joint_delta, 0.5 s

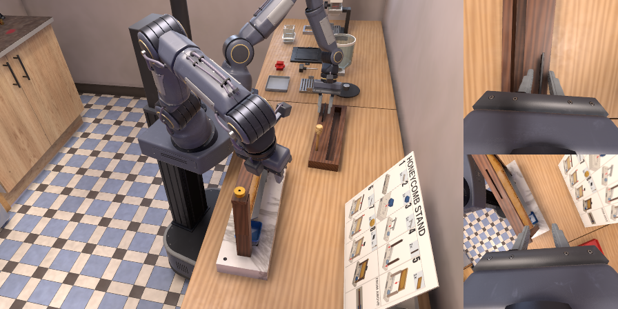R joints 14 20 -14 70 6 92 72, 451 -385 387, -1 37 -93, 99 -13 -6, 45. L joints 35 39 -6 106 15 34 -132, 378 355 65, 8 -38 -92, -98 -19 0, 30. Torso joints 577. Base. Camera 696 -938 981, -39 64 -66, 88 47 -6

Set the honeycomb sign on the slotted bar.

L499497499501499502501470 B500500500
